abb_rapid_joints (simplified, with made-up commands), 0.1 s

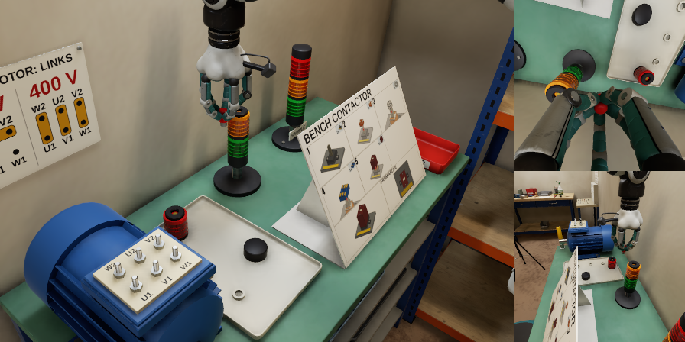R joints -5 57 59 0 64 -43, 759 59 244, 0 0 -100, 68 74 0, 12, tips 0 -12 145, 13 -4 145, 9 13 146, -8 12 146, -12 -3 145. Torso joints 807. Camera 191 695 737, 48 -64 -61, -78 -62 4
MoveAbsJ [-4.7,56.7,58.8,0.1,64.2,-42.7], v10, fine, tool0;
g_MoveTo 11.8;
Set_thumb [0.0,-12.0,145.5];
Set_index [13.5,-4.4,145.5];
Set_middle [8.8,12.8,145.7];
Set_ring [-7.9,11.7,146.4];
Set_little [-11.5,-3.4,145.2];
Set_torso [807.1];

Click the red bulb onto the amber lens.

MoveAbsJ [-1.3,57.0,54.9,0.1,67.9,-49.1], v400, fine, tool0;
g_MoveTo 39.2;
Set_thumb [0.0,21.6,117.2];
Set_index [-28.4,9.3,101.2];
Set_middle [-17.4,-24.0,101.1];
Set_ring [18.7,-25.9,99.8];
Set_little [28.5,9.6,104.1];
